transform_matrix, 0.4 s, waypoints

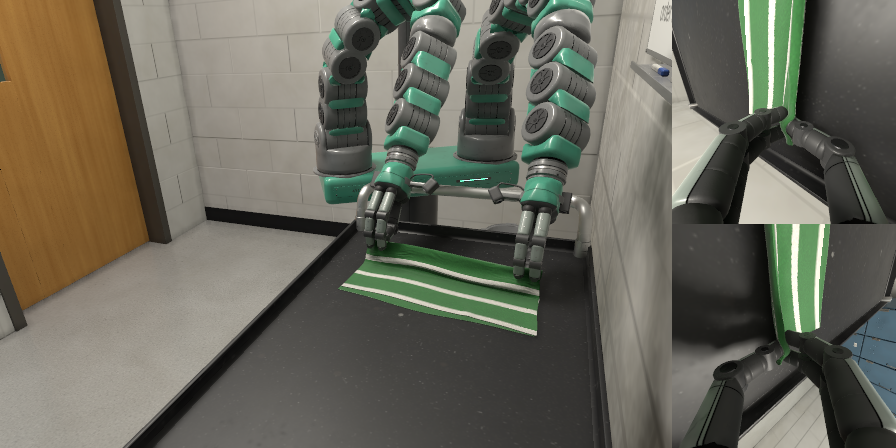R 625 -225 887, 51 -39 -76, 61 -46 65, 0, tips 0 -6 145, 12 6 147, -12 5 146. L 780 -22 887, 52 -39 -76, -61 46 -65, 0, tips 0 7 145, 12 -4 147, -12 -4 146. Camera 1387 -367 1252, -92 8 -39, 11 99 -6
right matrix: 0.606 0.607 0.514 0.625 0.795 -0.461 -0.393 -0.225 -0.001 0.647 -0.763 0.887; gripper: 0.000; thumb: 0.000 -0.006 0.145; index: 0.012 0.006 0.147; middle: -0.012 0.005 0.146
left matrix: -0.598 -0.607 0.523 0.780 -0.802 0.457 -0.385 -0.022 -0.005 -0.650 -0.760 0.887; gripper: 0.000; thumb: 0.000 0.007 0.145; index: 0.012 -0.004 0.147; middle: -0.012 -0.004 0.146

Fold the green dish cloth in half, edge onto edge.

right matrix: 0.606 0.608 0.514 0.626 0.796 -0.462 -0.392 -0.225 0.000 0.646 -0.764 0.888; gripper: 0.043; thumb: 0.000 -0.032 0.145; index: 0.012 0.031 0.146; middle: -0.012 0.031 0.146
left matrix: -0.597 -0.607 0.524 0.781 -0.802 0.457 -0.384 -0.022 -0.006 -0.650 -0.760 0.887; gripper: 0.043; thumb: 0.000 0.032 0.145; index: 0.012 -0.031 0.146; middle: -0.012 -0.031 0.146
